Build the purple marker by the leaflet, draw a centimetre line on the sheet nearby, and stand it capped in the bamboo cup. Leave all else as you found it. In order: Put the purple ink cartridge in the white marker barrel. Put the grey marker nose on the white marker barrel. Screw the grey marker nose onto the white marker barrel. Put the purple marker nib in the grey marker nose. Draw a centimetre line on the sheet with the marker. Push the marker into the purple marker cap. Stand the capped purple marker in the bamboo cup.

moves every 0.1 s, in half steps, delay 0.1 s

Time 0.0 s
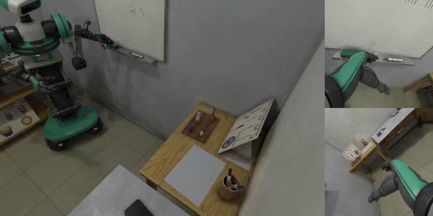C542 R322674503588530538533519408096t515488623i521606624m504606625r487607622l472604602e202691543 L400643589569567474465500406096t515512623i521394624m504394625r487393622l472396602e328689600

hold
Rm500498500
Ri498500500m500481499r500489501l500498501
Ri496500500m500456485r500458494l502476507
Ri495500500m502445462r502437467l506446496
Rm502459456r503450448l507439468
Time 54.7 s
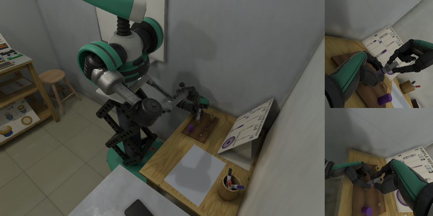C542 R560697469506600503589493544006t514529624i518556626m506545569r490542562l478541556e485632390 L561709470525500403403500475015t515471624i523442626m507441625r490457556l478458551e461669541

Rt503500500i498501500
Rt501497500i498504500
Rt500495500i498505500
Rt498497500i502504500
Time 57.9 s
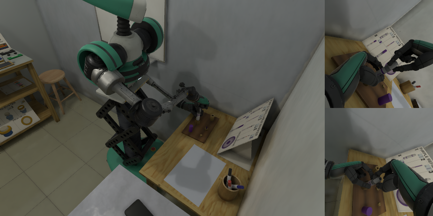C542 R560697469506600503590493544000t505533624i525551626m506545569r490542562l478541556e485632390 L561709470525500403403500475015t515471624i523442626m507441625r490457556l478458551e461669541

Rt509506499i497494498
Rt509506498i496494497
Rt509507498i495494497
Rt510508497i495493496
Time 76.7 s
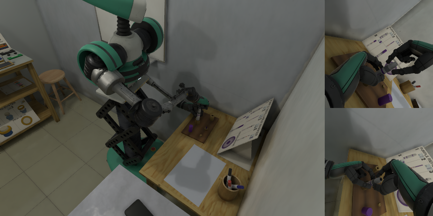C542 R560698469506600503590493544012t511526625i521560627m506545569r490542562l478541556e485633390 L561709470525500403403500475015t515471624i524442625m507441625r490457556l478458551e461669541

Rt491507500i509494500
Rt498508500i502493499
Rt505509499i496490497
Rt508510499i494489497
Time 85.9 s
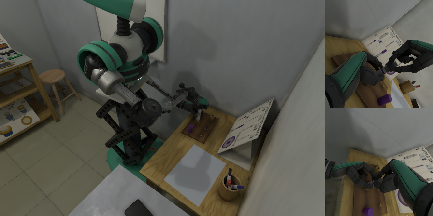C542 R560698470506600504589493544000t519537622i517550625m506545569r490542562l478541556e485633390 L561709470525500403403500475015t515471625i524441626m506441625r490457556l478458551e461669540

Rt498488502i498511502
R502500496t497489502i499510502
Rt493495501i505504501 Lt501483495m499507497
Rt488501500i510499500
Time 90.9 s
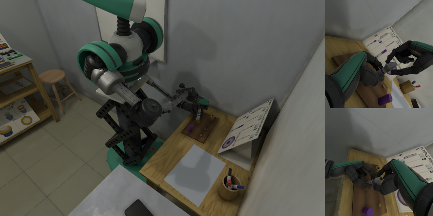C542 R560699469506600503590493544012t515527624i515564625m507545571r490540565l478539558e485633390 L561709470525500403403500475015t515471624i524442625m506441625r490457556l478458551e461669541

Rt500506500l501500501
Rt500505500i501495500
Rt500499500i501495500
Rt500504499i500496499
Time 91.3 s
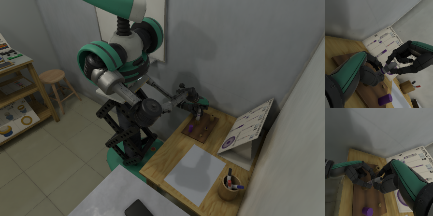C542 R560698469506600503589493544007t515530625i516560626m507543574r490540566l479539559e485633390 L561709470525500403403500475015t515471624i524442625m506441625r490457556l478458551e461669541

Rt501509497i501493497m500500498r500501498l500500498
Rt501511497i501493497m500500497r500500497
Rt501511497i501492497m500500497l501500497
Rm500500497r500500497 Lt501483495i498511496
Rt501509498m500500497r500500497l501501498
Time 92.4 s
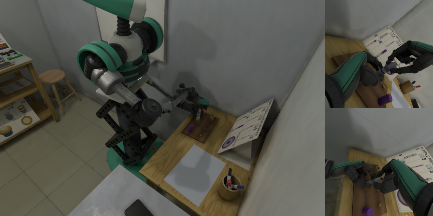C542 R560699469506600503590493544005t515531624i516558625m507544566r491540558l479540553e485633390 L561709470525500403403500475015t515471624i524442625m506441625r490457556l478458551e461669541

hold
hold
Rm500501499r500502499l500501499
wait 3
Rt501508498i501493498m500500501r500500501l500500501
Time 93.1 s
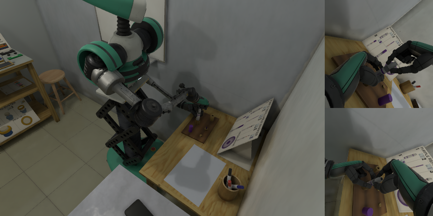C542 R560699469506600503590493544006t515531624i516558625m507545563r490542557l478541551e485633390 L561709470525500403403500475015t515471624i524442625m506441625r490457556l478458551e461669541

Rt500498500i500502500m500500502r500499502
Rt499495500i500505500m500500503r500499502l500499502
Rt496496500i504504500r500499502
Rt491500500i508500500m500500502r500500502l501499502
Rt488504500i511496500m500499502r500500502
Rt490506500i510494500r500500502
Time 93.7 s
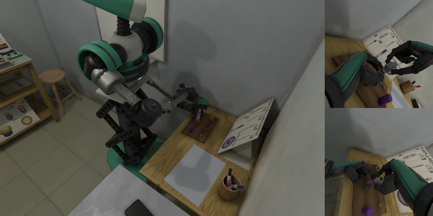C542 R560699469506600503590493544011t509527624i522562625m507545566r490541559l478540554e485633390 L561709470525500403403500475015t515471624i524442625m506441625r490457556l478458551e461669541

Rt496507500i504493500m500500502l500500501
Rt504509499i498492498l500500501
Rt508511499i494490497r500500501
Rt510507500
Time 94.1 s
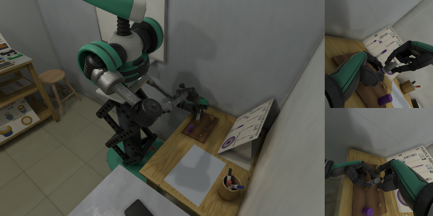C542 R560699469506600503590493544000t503535624i527553625m507544569r490541561l478540555e485633390 L561709470525500403403500475015t515471624i524441625m506441625r490457556l478458551e461669541

Rt509506499i496494498
Ri496495498m500500501l500500501
Rt509507498r500500501
Rt510507498i496495497
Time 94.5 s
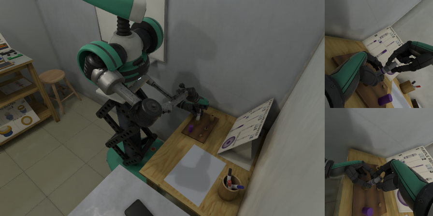C542 R560699469506600503589493544001t505533624i524554625m507544569r490541562l478540555e485633390 L561709470525500403403500475014t515471624i524441625m506441625r490457556l478458551e461669541

Rt511508498i495494497
Rt512508498l501500500
Rt511509497i497494497
Lt501484496m500508496
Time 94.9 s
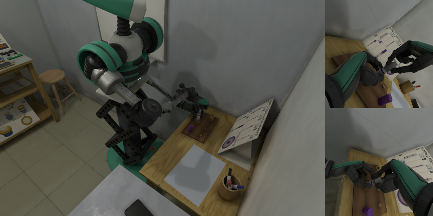C542 R560699469506600504589493544003t510531624i519555625m507544570r490541562l479540556e485633390 L561709470525500403403500475014t515470624i524441626m506441626r490457556l478458551e461669541

Rt503499500i497504501
Rt500494501i498507502
Rt499492501i498509501
Rt497494500i501506500
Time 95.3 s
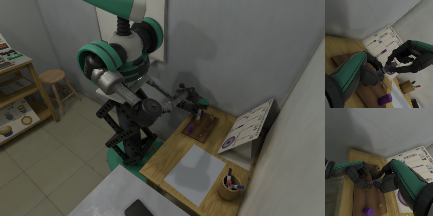C542 R560698469506600504589493544006t518531624i516559626m507544570r490541562l479540556e485633390 L561709470525500403403500475015t515471624i524441626m507441625r490457556l478458551e461669540

Rt492498500i506502500
Rt487503500i510497500
Rt487506500i511494500
Rt493507500i507493500
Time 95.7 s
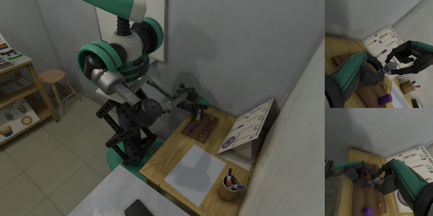C542 R560699469506600503590493544009t507528625i524561625m507544570r490541562l479540556e485633390 L561709470525500403403500475015t515471624i524442625m507441625r490457556l478458551e461669541

Rt500508500i500492499
Rt506510499i495490497
Rt508511499i494490497
Rt509507499i496494498
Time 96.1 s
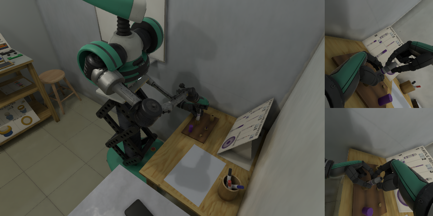C542 R560699469506600503590493544000t503534625i526552625m507544570r490541562l479540556e485633390 L561709470525500403403500475015t515471624i524442625m507441625r490457556l478458551e461669541

Ri497495498
Rt510507498i497495497
Rt510508498i496495497
Rt511508497i496495497
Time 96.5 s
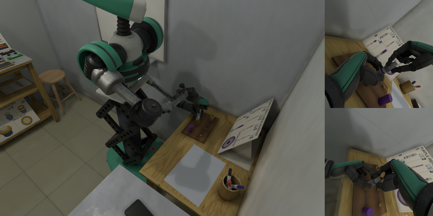C542 R560699469506600503590493544001t506533625i523554625m507544570r490541562l479540556e485633390 L561709470525500403403500475015t515471624i524441625m507441625r490457556l478458551e461669541

Rt511508497i496494497
Rt511509497i496494497
Ri497494498
R502500499t506509497
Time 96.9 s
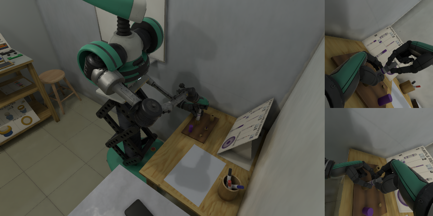C542 R560699470506600504589493544001t515533624i518554624m507544570r490541562l479540556e485633390 L561709470525500403403500475015t515471624i524441626m507441625r490457556l478458551e461669540

Rt499495501i498506502
Rt498491501i498510501
hold
Rt494495500i504505500
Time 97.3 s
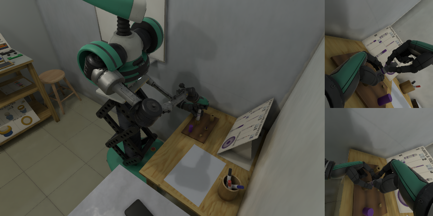C542 R560699469506600504589493544008t517529624i516560625m507544570r490541562l479540556e485633390 L561709470525500403403500475015t515471624i524441626m507441625r490457556l478458551e461669541

Rt489501500i509500500
Rt486505500i512495500
Rt490507500i509493500
Rt497508500i503493499
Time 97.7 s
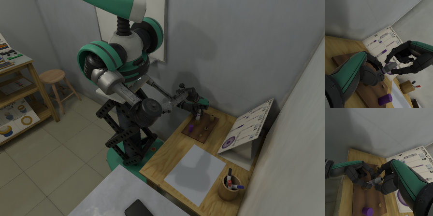C542 R560699469506600503590493544007t504529624i526559625m507544570r490541562l479540556e485633390 L561709470525500403403500475015t515471624i524441625m507441625r490457556l478458551e461669541

Rt504509499i497491498
Rt508511499i494490497
Rt509507499i495493498
Rt509507499i497495498
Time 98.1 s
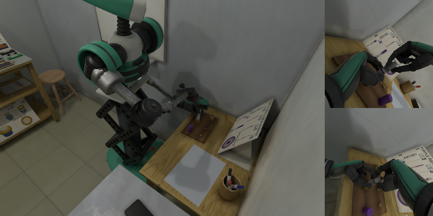C542 R560699469506600503590493544000t504534624i525552624m507544570r490541562l479540556e485633390 L561709470525500403403500475015t515471624i524441625m507441625r490457556l478458551e461669541

Rt509507499i497496498
Rt509507499i496496498
Rt510508498
Rt511508497i496495497
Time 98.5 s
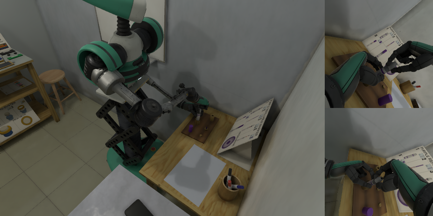C542 R560699469506600503589493544001t506533625i522554625m507544570r490541562l479540556e485633390 L561709470525500403403500475014t515471624i524441626m507441625r490457556l478458551e461669541

Rt511509497i496494497
Rt511509497
Ri498494498
Rt501497500i498505501
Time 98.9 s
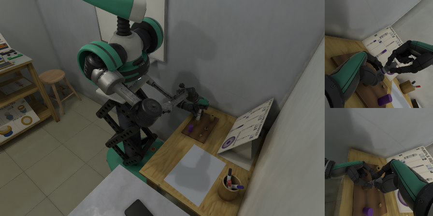C542 R559699470506600504589493544000t517535624i517553624m507544570r490541562l479540556e485633390 L561709470525500403403500475015t515471624i524441626m507441625r490457556l478458551e461669540

Rt499492501i498509502
Rt498491501i498510501
Rt496494500i502506500
Rt491499500i507501500
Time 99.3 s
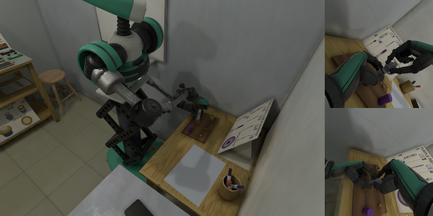C542 R560699469506600503590493544010t517528624i515561625m507544570r490541562l479540556e485633390 L561709470525500403403500475015t515471624i524441625m507441625r490457556l478458551e461669541

Rt487504500i511497500
Rt488507500i511494500
Rt494507500i506493500
Rt501509500i499492499
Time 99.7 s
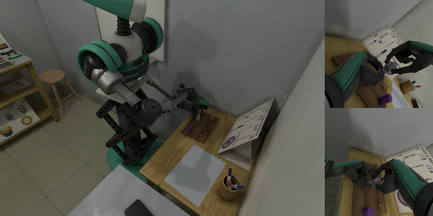C542 R560699469506600503590493544005t503531624i528558625m507544570r490541562l479540556e485633390 L561709470525500403403500475015t515471624i524441625m507441625r490457556l478458551e461669541

R500500500t507510499i494490497
Rt508511499i494490497
Rt509507499i497495498
Ri497495498
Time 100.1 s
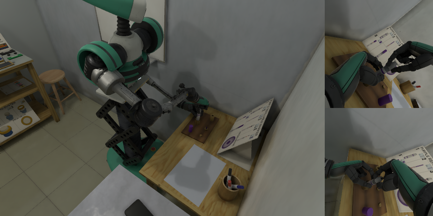C542 R560699469506600503590493544000t504534625i525552625m507544570r490541562l479540556e485633390 L561709470525500403403500475015t515471624i524441626m507441625r490457556l478458551e461669541

Rt510507499i497496498 Lt502483495i498511496
Rt510507498i496496498
Rt511508497i496495497
Rt511508497i496495497
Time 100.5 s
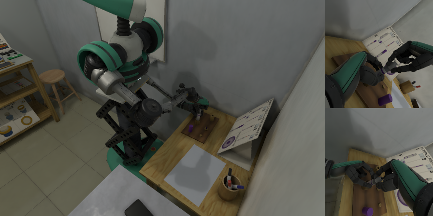C542 R560699469506600503589493544002t507533625i522554625m507544570r490541562l479540556e485633390 L561709470525500403403500475014t515470624i524441626m507441625r490457556l478458551e461669541

Rt511509497i496494497
Ri497494498
hold
R502500496t499494501i498507502
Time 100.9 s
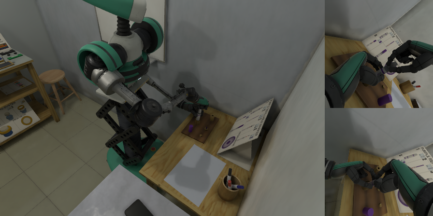C542 R559699470506600504589493544000t518536623i517553624m507544570r490541562l479540556e485633390 L561709470525500403403500475015t515470624i524441626m507441625r490457556l478458551e461669540

Rt498489501i498511501
Rt496489501i499510501
Rt492495500i505504500
Rt488501500i510499500
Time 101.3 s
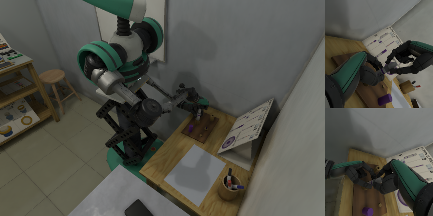C542 R560699469506600503590493544011t516527624i516562625m507544570r490541562l479540556e485633390 L561709470525500403403500475015t515470624i524441626m507441625r490457556l478458551e461669541

Rt487506500i512495500
Rt491507500i508493500
Rt499508500i502492499
Rt505509500i496491498
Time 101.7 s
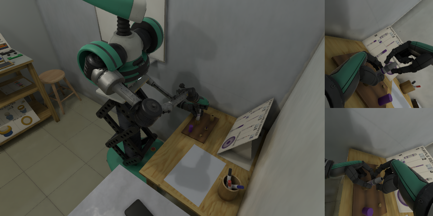C542 R560699469506600503590493544004t502532624i529557625m507544570r490541562l479540556e485633390 L561709470525500403403500475015t515470624i524441626m507441625r490457556l478458551e461669541

R500500500t509511499i494490497
Rt509507500i496494499
Rt509506499i497495498
Ri497496498
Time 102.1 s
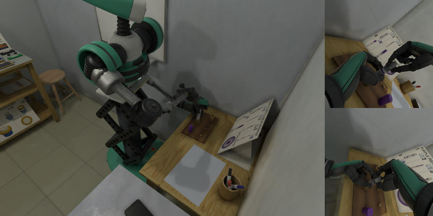C542 R560699469506600503590493544000t505534625i525552625m507544570r490541562l479540556e485633390 L561709470525500403403500475014t515470624i524441626m507441625r490457556l478458551e461669541

Rt509507498i496496497
Rt510507498i496496498
Rt510508498i495496498
Rt511508498i496495498
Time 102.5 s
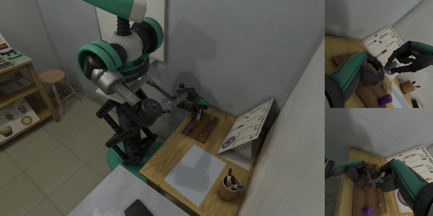C542 R560699469506600503589493544001t508533624i522553625m507544570r490541562l479540556e485633390 L561709470525500403403500475014t515470624i524441626m507441625r490457556l478458551e461669541

Ri497495498
Rt506508497
Rt500495500i498507501
Rt498490501i498510502
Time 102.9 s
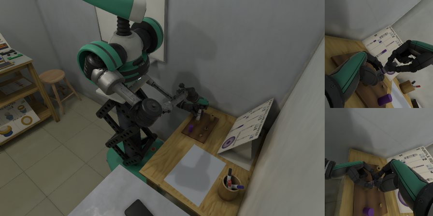C542 R559699470506600504589493544000t519538623i517552624m507544570r490541562l479540556e485633390 L561709470525500403403500475015t515470624i524441626m507441625r490457556l478458551e461669540

Rt497489501i498510501
Rt494493500i502505500
Rt490499500i508501500
Rt487504500i512496500
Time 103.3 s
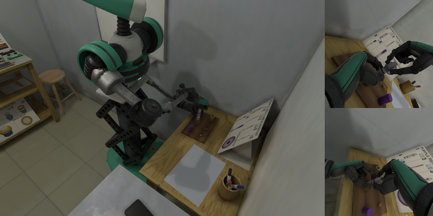C542 R560699469506600503590493544011t514527624i517562625m507544570r490541562l479540556e485633390 L561709470525500403403500475015t515470624i524441626m507441625r490457556l478458551e461669541

Rt488507500i510494500
Rt495508500i504493499
Rt503509500i498492499
Rt508510499i494490497
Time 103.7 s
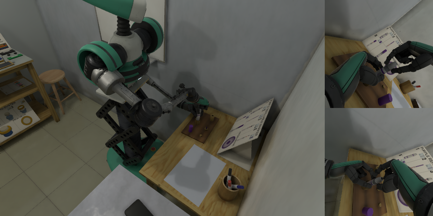C542 R560699469506600503590493544002t502533624i528555625m507544570r490541562l479540556e485633390 L561709470525500403403500475014t515470624i524441626m507441625r490457556l478458551e461669541

Rt510507499i495493498
hold
Rt509506499i497495498
Rt509507499
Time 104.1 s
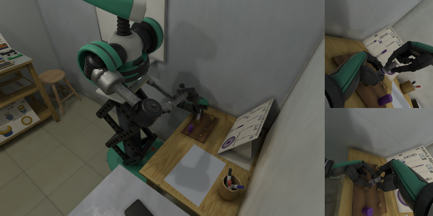C542 R560699469506600503590493544000t505534624i524553625m507544570r490541562l479540556e485633390 L561709470525500403403500475014t515470624i524441626m507441625r490457556l478458551e461669541

Rt510507498i496495497
Rt511507498i496495497
Rt511508497i495495497
hold
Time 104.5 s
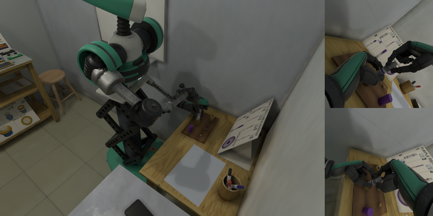C542 R560699469506600503589493544002t510532624i521554624m507544570r490541562l479540556e485633390 L561709470525500403403500475014t515470624i524441626m507441625r490457556l478458551e461669540

Rt507509497i498495498
Rt501496501i498505502
Rt499492501i498508502
Rt498490501i498510501
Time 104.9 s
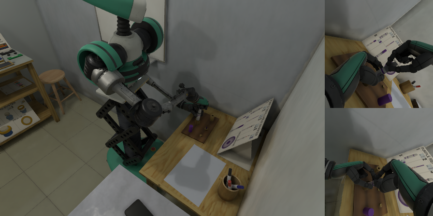C542 R560699470506600504589493544000t518535623i517555625m507544570r490541562l479540556e485633390 L561709470525500403403500475015t515470624i524441626m507441625r490457556l478458551e461669540

R500502497t496494500i500506500
Rt492498500i506502500
Rt488503500i511497500
Rt488506500i512494500
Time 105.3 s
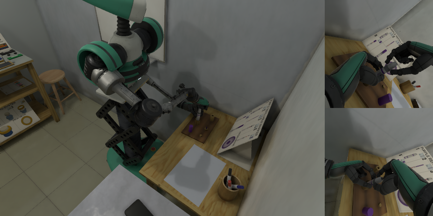C542 R560699469506600503590493544011t512527624i520562625m507544570r490541562l479540556e485633390 L561709470525500403403500475015t515470624i524441626m507441625r490457556l478458551e461669541

Rt493507500i507493500
Rt500508500i500492499
Rt506510499i495490497
Rt508511499i494490497
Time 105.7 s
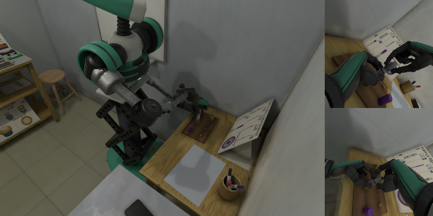C542 R560699469506600503590493544001t503533625i528553625m507544570r490541562l479540556e485633390 L561709470525500403403500475014t515470624i524441626m507441625r490457556l478458551e461669541

Rt508507499i496495498
Rt508507499
Rt509507499i497496498
Rt509507498i496496498
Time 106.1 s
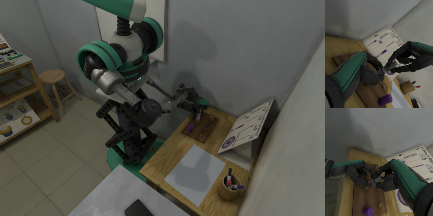C542 R560699469506600503590493544000t505534625i524552625m507544570r490541562l479540556e485633390 L561709470525500403403500475014t515470624i524441626m507441625r490457556l478458551e461669541

Rt510507498i495496498
Rt511507497
Rt511508498i496495498
Rt509508498
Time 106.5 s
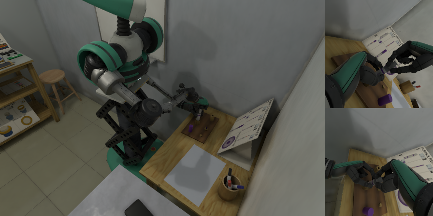C542 R559699470506600504589493544000t512534624i519553625m507544570r490541562l479540556e485633390 L561709470525500403403500475014t515470624i524441626m507440625r490457556l478458551e461669540

Ri499496498
Rt499493501i498508501 Lt501484495i499511497
Rt498488501i498512501
Rt497488501
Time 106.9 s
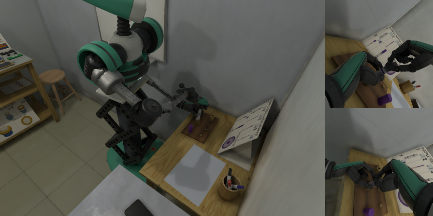C542 R560699470506600504589493544000t519536623i517555624m507544570r490541562l479540556e485633390 L561709470525500403403500475015t515470624i524441626m507441625r490457556l478458551e461669540

Rt493494501i503505501
Rt489500500i509500500
Rt486505500i512495500
Rt490507500i509493500
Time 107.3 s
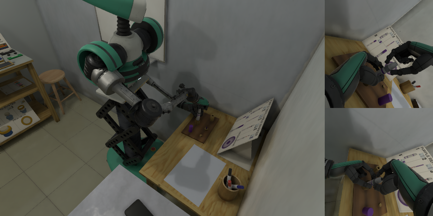C542 R560699469506600503590493544011t509527624i522562625m507544570r490541562l479540556e485633390 L561709470525500403403500475015t515471624i525442626m507441625r490457556l478458551e461669541

Rt497508500i503493500
Rt504510499i497491498
Rt508512498i494490497
Rt510508499i496493498
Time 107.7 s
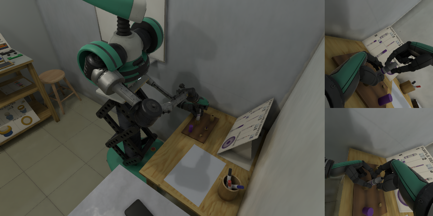C542 R560699469506600503590493544000t503534625i526552624m507544570r490541562l479540556e485633390 L561709470525500403403500475014t515470624i525441626m507441625r490457556l478458551e461669541

Ri497495498
Rt509507499i497496498
Rt509508498i496496497
Rt510508498i496496498
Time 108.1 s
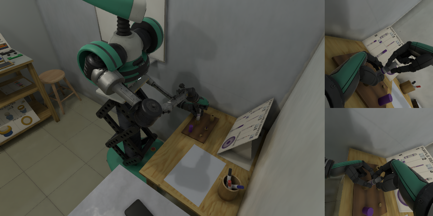C542 R560699469506600503590493544000t505533625i524553625m507544570r490541562l479540556e485633390 L561709470525500403403500475014t515470624i525441626m507441625r490457556l478458551e461669541

Rt511508498i496495498
Rt512508498i496495498
Ri496494497
hold
